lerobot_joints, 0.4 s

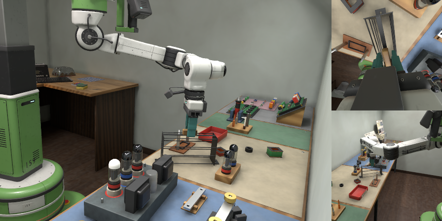R joints -29 79 89 87 -79 -90 -80, 814 -152 120, -1 0 -100, 36 -93 0, 28. Torso joints 422. Base. Camera 939 -1058 452, -23 93 -27, 96 25 7
{"j1.pos": -28.8, "j2.pos": 79.2, "j3.pos": 89.5, "j4.pos": 87.4, "j5.pos": -79.5, "j6.pos": -90.3, "j7.pos": -79.6, "grip.pos": 30, "t1.pos": 421.7, "forward.pos": 0.0, "left.pos": 0.0, "turn_left.pos": 0.0}

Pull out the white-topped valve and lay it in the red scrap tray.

{"j1.pos": -28.8, "j2.pos": 80.0, "j3.pos": 88.5, "j4.pos": 88.0, "j5.pos": -80.2, "j6.pos": -91.4, "j7.pos": -80.0, "grip.pos": 43, "t1.pos": 421.8, "forward.pos": -0.1, "left.pos": 0.1, "turn_left.pos": 0.0}
